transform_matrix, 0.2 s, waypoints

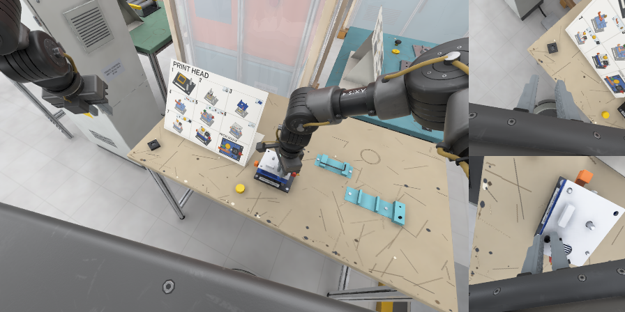R 514 -47 963, 0 0 -100, 91 41 0, 12. L 437 464 1195, 36 15 -92, 39 -92 0, 27. Base. Head 14 55. Camera 120 18 1581, 55 14 -82, 25 -97 0
right matrix: -0.413 0.911 0.000 0.514 0.911 0.413 -0.001 -0.047 -0.001 -0.001 -1.000 0.963; gripper: 0.012
left matrix: 0.847 0.393 0.357 0.437 0.362 -0.920 0.153 0.464 0.389 0.000 -0.921 1.195; gripper: 0.027
base: 0.000 0.000 0.000
head: 0.251 0.961

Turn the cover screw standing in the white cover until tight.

right matrix: -0.823 0.568 0.000 0.514 0.568 0.823 -0.001 -0.047 -0.001 -0.001 -1.000 0.963; gripper: 0.001
left matrix: 0.847 0.393 0.357 0.437 0.362 -0.920 0.153 0.464 0.388 0.000 -0.921 1.194
